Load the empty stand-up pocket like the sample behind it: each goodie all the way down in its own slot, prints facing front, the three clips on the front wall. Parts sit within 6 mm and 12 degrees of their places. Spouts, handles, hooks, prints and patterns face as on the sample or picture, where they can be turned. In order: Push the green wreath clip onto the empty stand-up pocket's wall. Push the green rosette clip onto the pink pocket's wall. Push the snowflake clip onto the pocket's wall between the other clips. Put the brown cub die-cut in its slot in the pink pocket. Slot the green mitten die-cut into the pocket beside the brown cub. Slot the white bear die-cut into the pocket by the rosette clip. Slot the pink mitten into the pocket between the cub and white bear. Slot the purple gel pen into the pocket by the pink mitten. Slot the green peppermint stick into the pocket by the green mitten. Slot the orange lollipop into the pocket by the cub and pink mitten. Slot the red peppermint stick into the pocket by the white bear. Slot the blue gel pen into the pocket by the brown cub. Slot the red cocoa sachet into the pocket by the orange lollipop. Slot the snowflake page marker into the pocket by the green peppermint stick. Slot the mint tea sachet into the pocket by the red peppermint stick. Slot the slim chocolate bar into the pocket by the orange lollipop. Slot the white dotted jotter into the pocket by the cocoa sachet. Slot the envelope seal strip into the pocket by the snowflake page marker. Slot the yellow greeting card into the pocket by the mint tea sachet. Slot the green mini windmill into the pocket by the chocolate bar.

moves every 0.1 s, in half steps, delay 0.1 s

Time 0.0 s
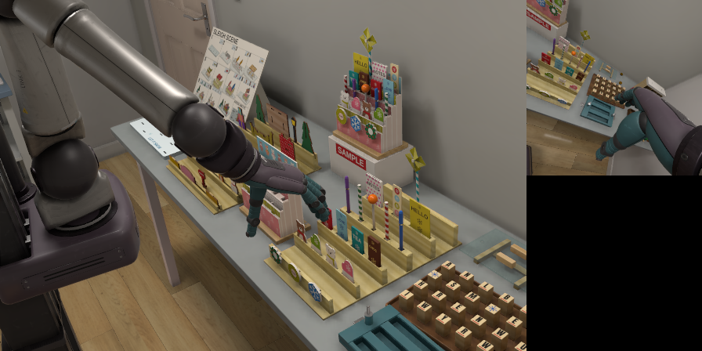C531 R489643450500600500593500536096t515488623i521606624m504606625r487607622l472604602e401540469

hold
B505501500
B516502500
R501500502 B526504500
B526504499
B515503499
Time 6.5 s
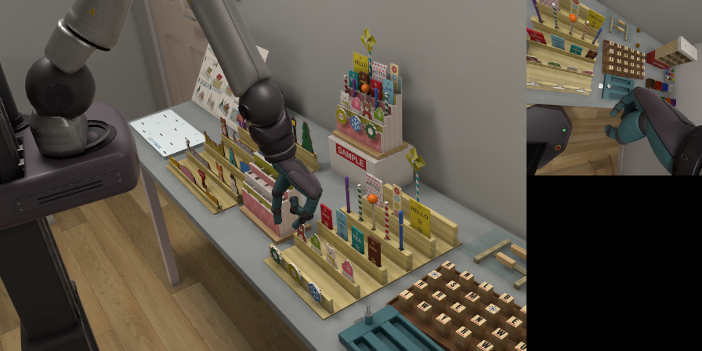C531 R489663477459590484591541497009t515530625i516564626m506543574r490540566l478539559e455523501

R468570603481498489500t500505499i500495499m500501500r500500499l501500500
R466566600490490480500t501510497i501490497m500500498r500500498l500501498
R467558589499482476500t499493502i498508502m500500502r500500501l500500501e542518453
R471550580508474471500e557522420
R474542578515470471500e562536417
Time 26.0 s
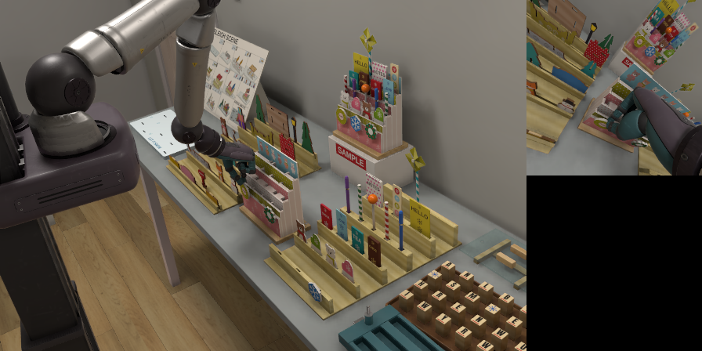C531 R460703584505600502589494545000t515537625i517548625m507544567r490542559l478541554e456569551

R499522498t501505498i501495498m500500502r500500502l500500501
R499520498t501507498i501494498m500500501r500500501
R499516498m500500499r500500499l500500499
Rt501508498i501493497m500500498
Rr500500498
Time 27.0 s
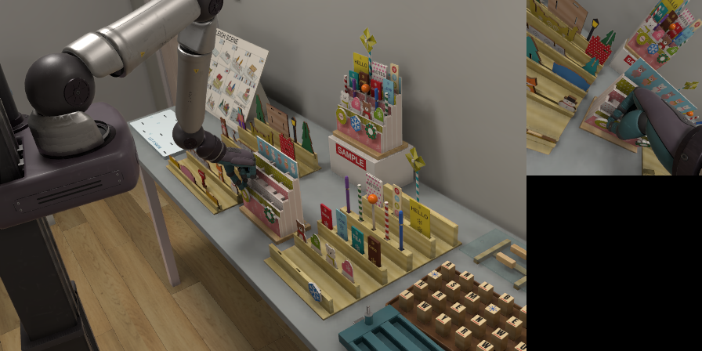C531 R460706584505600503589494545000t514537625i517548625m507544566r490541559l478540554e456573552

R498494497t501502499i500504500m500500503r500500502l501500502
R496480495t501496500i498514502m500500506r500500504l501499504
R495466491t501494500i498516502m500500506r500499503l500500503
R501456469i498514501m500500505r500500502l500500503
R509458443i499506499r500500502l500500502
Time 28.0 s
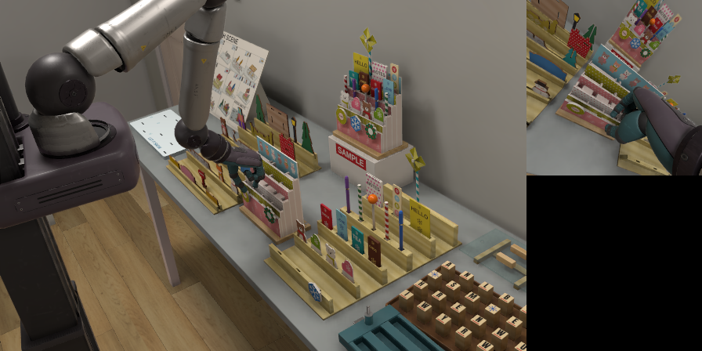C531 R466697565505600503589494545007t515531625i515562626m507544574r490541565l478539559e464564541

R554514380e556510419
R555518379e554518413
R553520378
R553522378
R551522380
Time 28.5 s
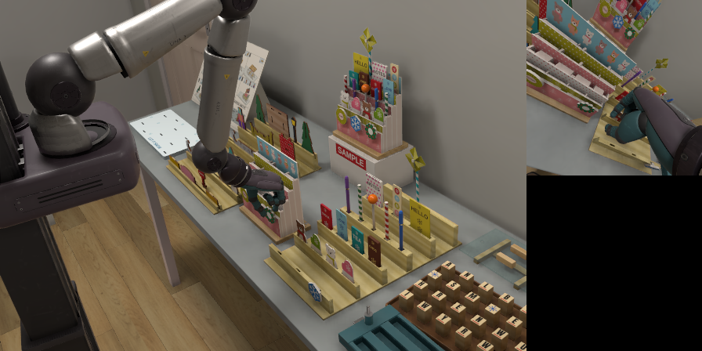C531 R478701540505600502589494545007t515531625i515562626m507544574r490540566l478539559e475566524

R552522381
R551522380
R551522380
R550520378
R549520381
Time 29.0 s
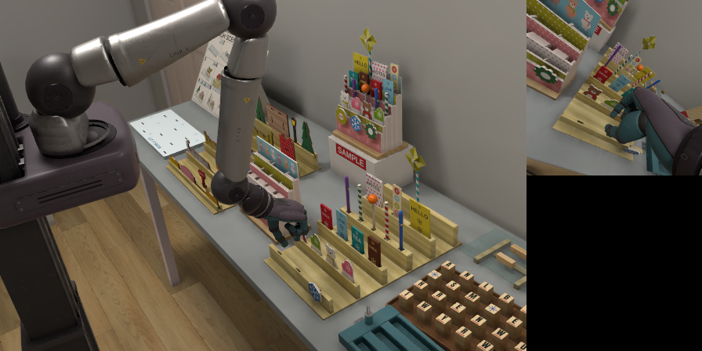C531 R489706515505600503589494545007t515531625i515562626m507544574r490540566l478539559e482570504

R546518386
R538518399
R532514417
R520512441
R513510462
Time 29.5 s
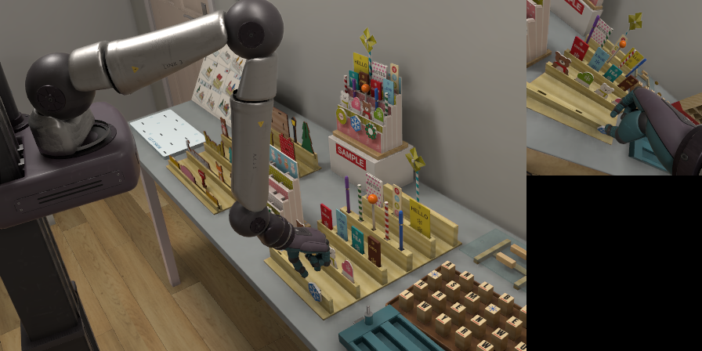C531 R498710493505600503589494545007t515531625i515562626m507544574r490540566l478539559e484573486

R505506481
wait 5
R498498501
hold
hold
R496514501
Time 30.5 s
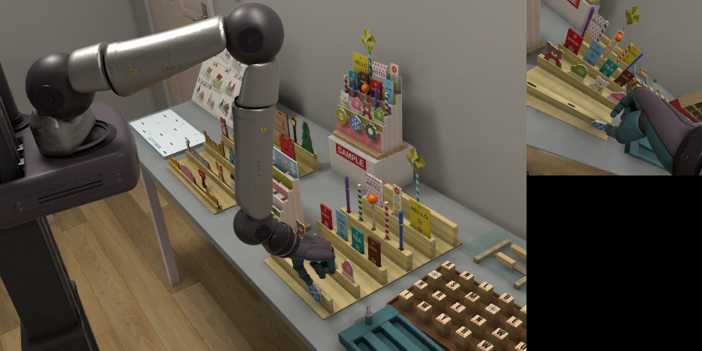C531 R500711490505600503589494545007t515531625i515562626m507544574r490540566l478539559e484574482

R493526501498500501500
R493530501
R496522501t500506500i501493500
R497512500
R497506500t500506500i501493500
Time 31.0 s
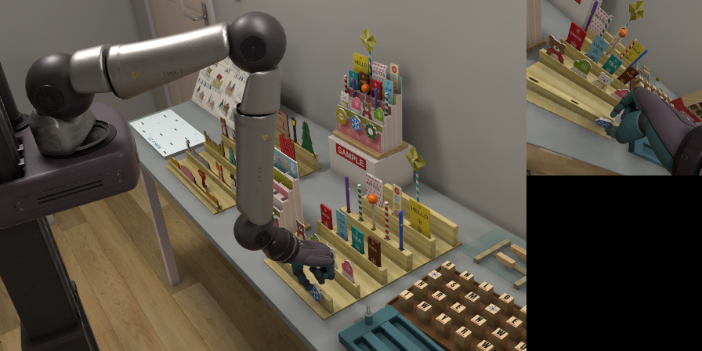C531 R499715490504600502589495545005t515532625i515561626m507544574r490540566l478539559e485578483

Rt500506499i501493499
Rt500506499
Rt500503499
R497498500t500507497i501492497m500500498r500501498l500500499
R497488500t500508497i501491497m500500497r500500497l501500497
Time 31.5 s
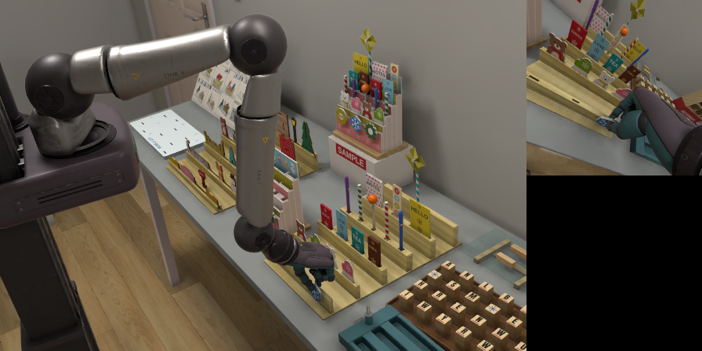C531 R499716490504600502589495545000t515538625i516554626m507544574r490540566l478539559e485579483

R497474500t501509497m500500497r500500497
R500452500m500500497r500500497
R496438505m500500497r500500497l500500498
R489434534501500502500
R474440568500500503500t501508498m500500497r500500497l500501498
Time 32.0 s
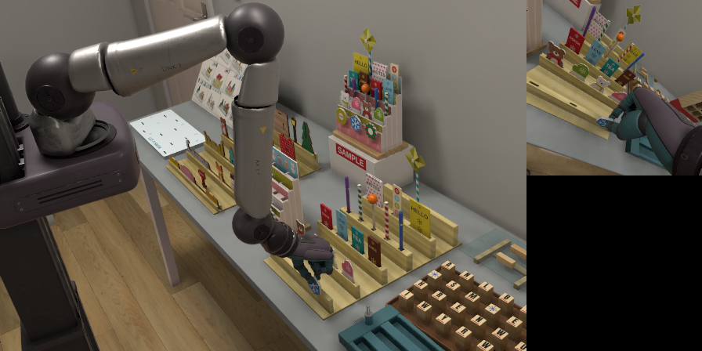C531 R499709490504600502589495545000t515538624i516553626m507544570r490540562l479539556e484573483

R464448601498500504500
R459454617496500505500m500500497r500501498l500501498
R457456624
R454458627498500504500
R453462625m500501499r499501499l500501499
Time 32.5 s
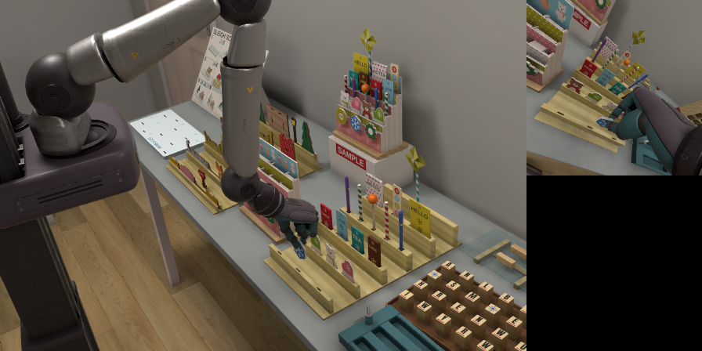C531 R492698509502600501589498545000t515538625i516553626m507544566r490541558l478541553e481561499

R450466625
R448474626
R446482626
R444494624502500499500
R444500624
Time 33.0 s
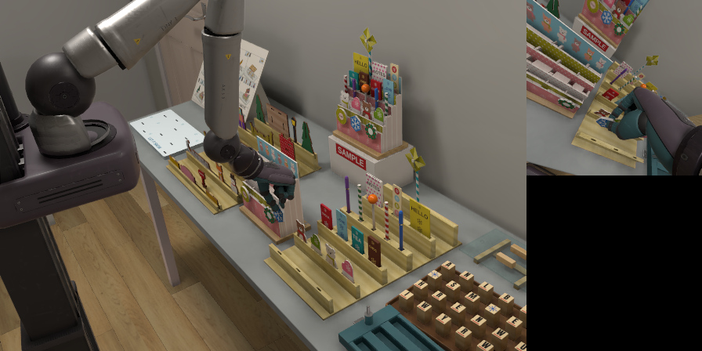C531 R482692536501600500589499545000t515538625i516553626m507545565r490542557l478542552e471554522

R445506621502500496500
R445508616502500496500
R452508601504500495500
R460508582
R471508558
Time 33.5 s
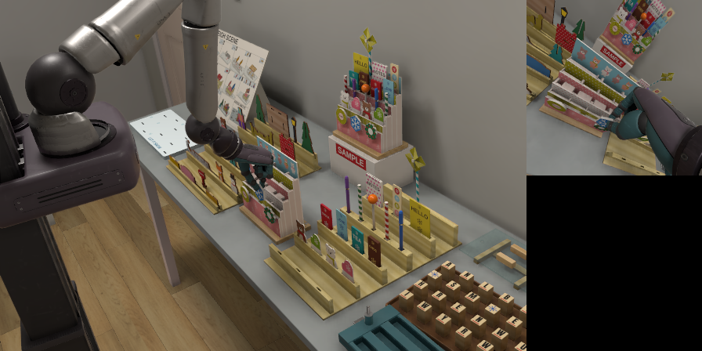C531 R471693562503600501589497545000t515538625i516553626m507545565r490542557l478542552e459556542

R481508538
R489504519
hold
R500498500502500499500
R500498497
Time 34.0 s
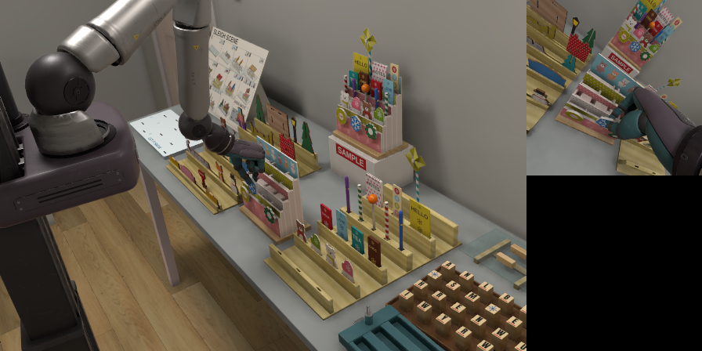C531 R467694571504600502589496544000t515538625i516553626m507545565r490542557l478542552e454557548

hold
hold
R496506495502502496500
R497514492502504493500
R498526494502504493500
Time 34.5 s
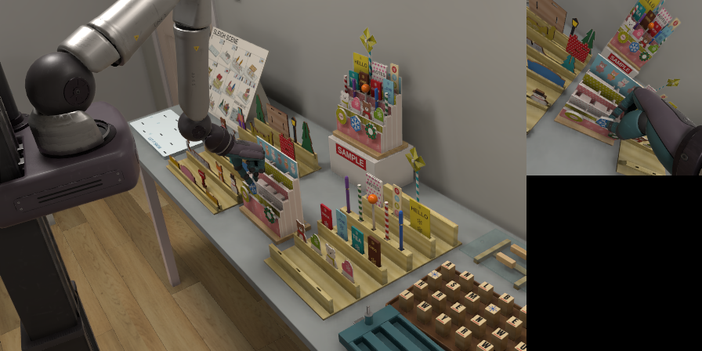C531 R467695570505600503590494544000t515538625i516553626m507545565r490542557l478542552e455558548

R502532499
R504532499
R506526501
R504524499
R502526499500500497500
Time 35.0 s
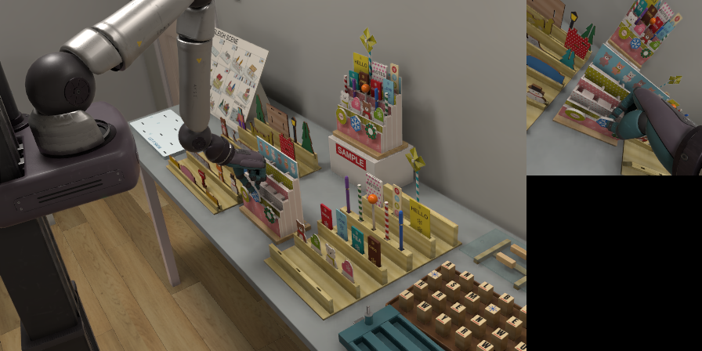C531 R468701571508600503590492543000t515538625i516553626m507545565r490542557l478542552e455565551

R498526497502500496500
R495524496504500495500
R495516496504500495500
hold
hold
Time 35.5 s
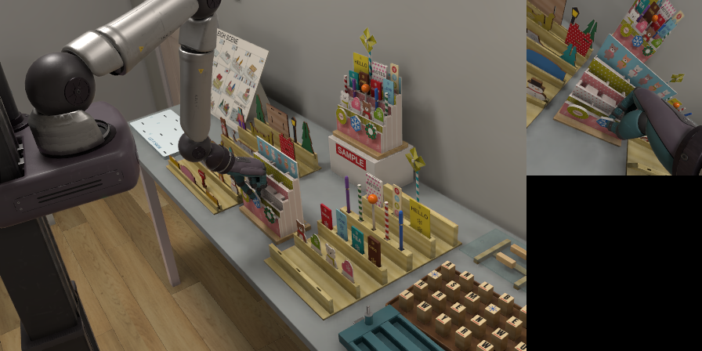C531 R467706570510599505590489542000t515538625i516553626m507545565r490542557l478542552e456572552

hold
hold
hold
R500500497
R501500494
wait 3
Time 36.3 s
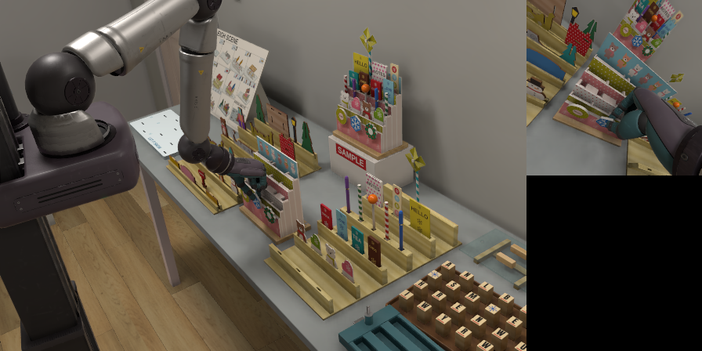C531 R468706570511599505590488542000t515538625i516553626m507545565r490542557l478542552e456572552

hold
Rt501504499i501496499
Rt500499500i500499500
R498498497t500498500i500502500
Rt500496500i499504500
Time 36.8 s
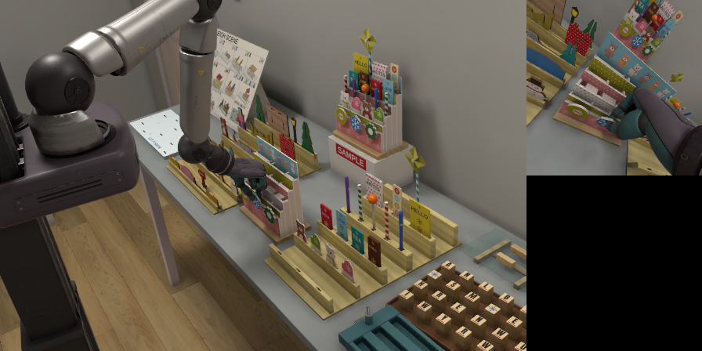C531 R467706570511599505590488542000t515537625i516554626m507545565r490542557l478542552e456572552

Rt500495500i499510500m500499502r500500502l500500502
Ri498513500m500499505r500498503l500498504
Rt500499499i499511497m500500506r500499506l500499503
Rt500501500i499510498l501498503
Rr500500504l501499503
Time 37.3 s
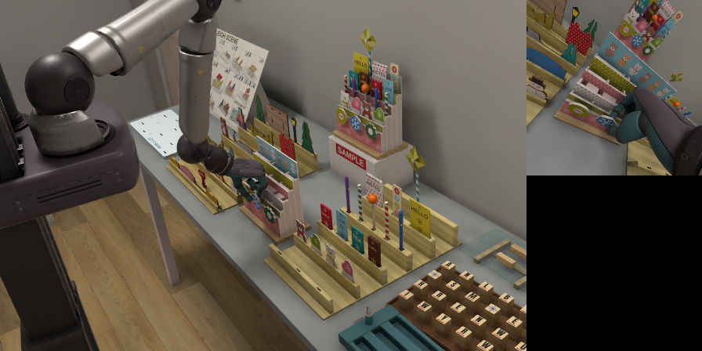C531 R467706570510599505590488542004t515532624i516557623m507544570r490540562l478540555e456572552

R506494501t500501500i498510502m500500502l501499503
R508488501500498503500i498510503r500500502
R510478503496496508500i498511504l500500502
R511476501494496512500t500505500i499507503m499499502
R508480501i500502502
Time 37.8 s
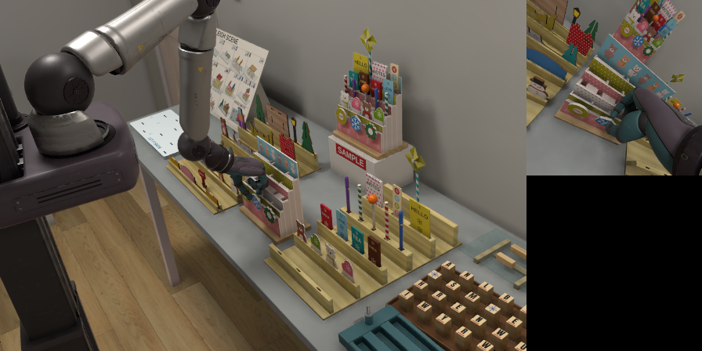C531 R467704570508600504589491544004t515533624i516561624m507544573r490540566l478539559e456571552

R504488499t500505500i500499501
R502494499t500505500i500498501l501500500
R499498498t500505500i500497500
R498502497t500504500i500495500
R498506497i501495500
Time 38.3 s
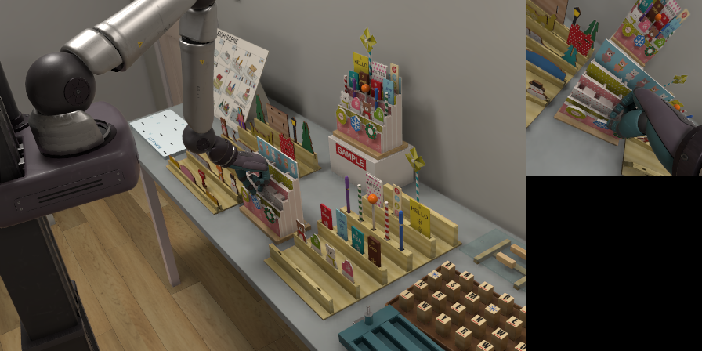C531 R468703570505600502589495545000t515541625i516559625m506543574r490540566l479539560e456566550

R499510498i501495500
R500514497i501495500
R500516497t500502499i500497499
R499516496t500506498i501493497m501500498r500500498l500500498
R498516497t500507498i501493497m501500497r500500497l500500497
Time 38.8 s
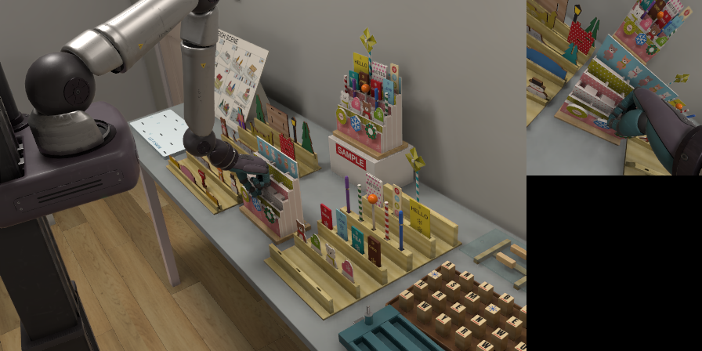C531 R468705570505600502589495545000t515543624i516555626m506543574r490540566l479539560e457568550

R498512497t500505499i501495499m500500497
Rt501505498i501493498m500500497r500500497l501500497
Rm500500497r500500497
Ri501493497m500500497l501501498
Rt500504498i501494498m500500497r500501498
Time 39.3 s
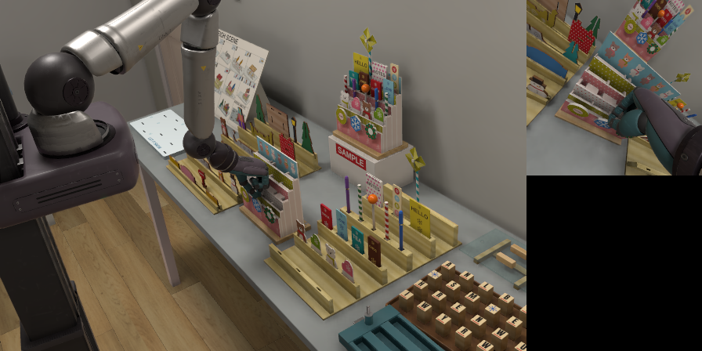C531 R468706570505600502589495544000t515544624i517554626m506543569r490540561l479539555e457570551

Rm500501498l500501499
Rt500503499i501495499
R500502497t500499500i500499499m500500501r500500501l500500501
R500496497t500491501i499505500m500499505r500499503l501499503
R498482497t500485500i499510500m500500506r500498504l501498503
R495466491t500485501i499511501m500500505l500498503
R506452475i498512501r500500502l500500502
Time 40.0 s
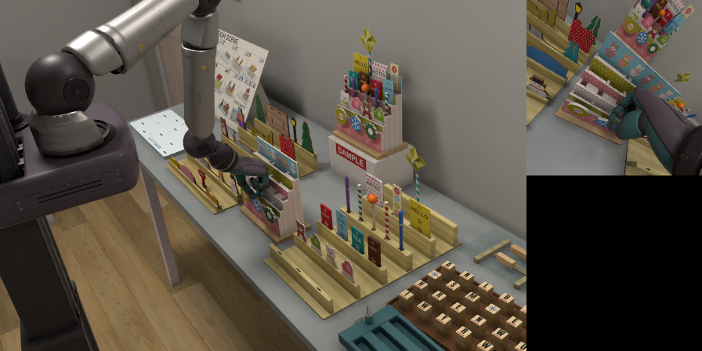C531 R467706570504600502589495545000t515537624i517555625m506543571r490540563l479539557e457569551

R517450454t500497500m500500502l500500502
R539458427t500501500i499502500r500501501
R557470410i500499500r500501501l500500501
R574484402i500498500r500501501
R581498402
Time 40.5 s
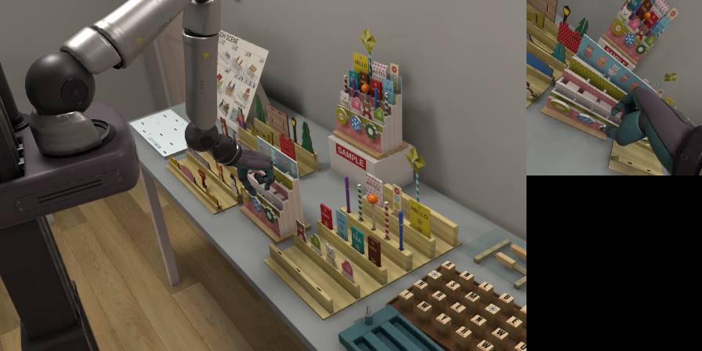C531 R473697560505600502589495545010t515530624i515566626m506544574r490540565l479539559e461560543

R583512408
R581522415
R569530429
R554532443
R536530462
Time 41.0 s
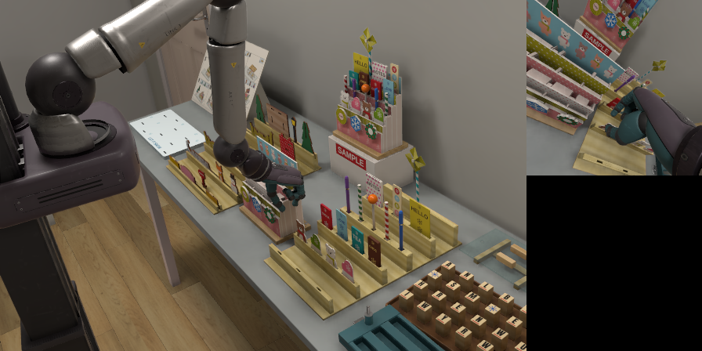C531 R490699542504600502589495545009t515530624i515565626m506544574r490540566l479539560e473562527

R520524477t500501500
R508514491
R502506496
hold
hold
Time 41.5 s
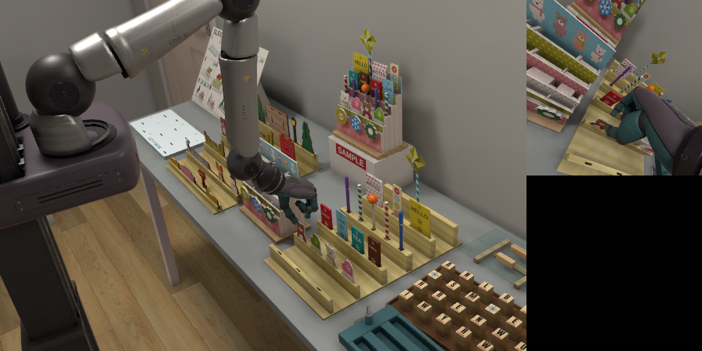C531 R495704537505600502589495545008t515531624i515565626m506544574r490540566l479539560e476567522

R497516500
R498530501t500503500i501495500
R497534502
R498526501t500503500i501495500
Rt500503500i500495500
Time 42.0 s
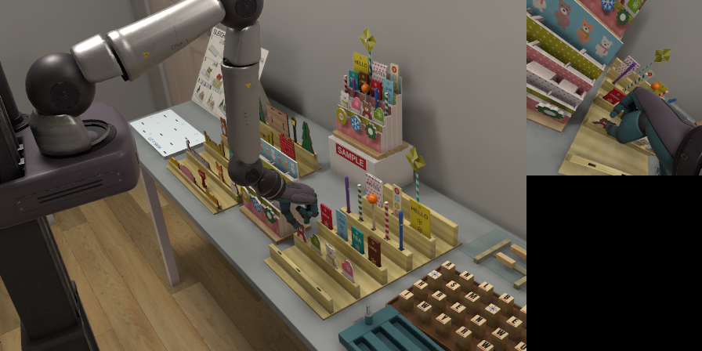C531 R495709537505600502589495545004t515533624i516561626m506544574r490540566l479539560e477571523

Rt500503500i500495500
Rt500503500i501494500
Rt500503500i501494499
Rt500503500
Rt500503500
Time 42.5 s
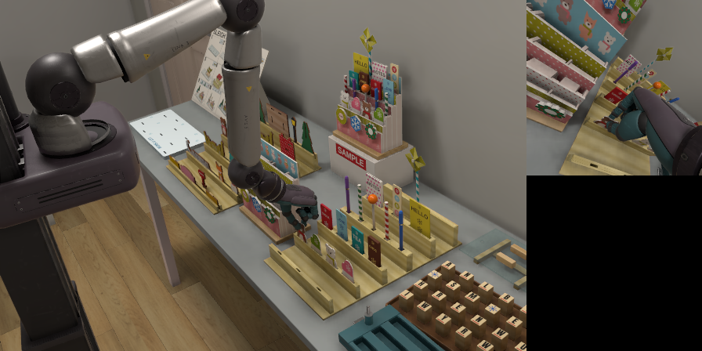C531 R495710537505600502589495545000t515537624i517553626m506544574r490540566l479539560e477572523

R499488498t500501499i500497499
R498474497t500504498i501493498m500500497r500500498l500501498
R499452498r500500497l501500497
R496436498t500505499m500500497l501500497
R481424508i501496499m500500497r500500497l501501498
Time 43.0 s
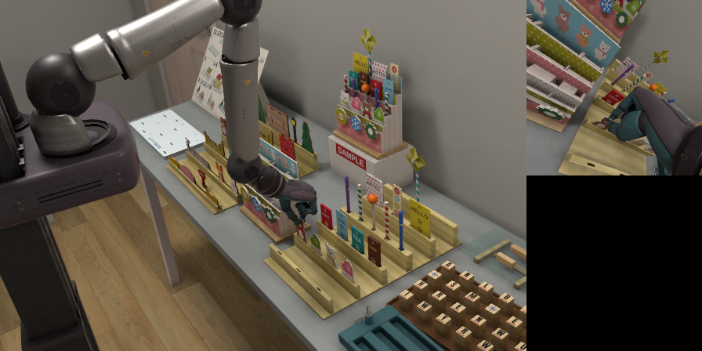C531 R495705537505600502589495545000t515538624i517551625m506544572r490540564l479539557e476569523

R461420518m500500497r500500497l500501498
R444422536t501506498i501495498m500500497l500501498
R436424552
R436432567i501494498m500500498r500501498l500501498
R440438579
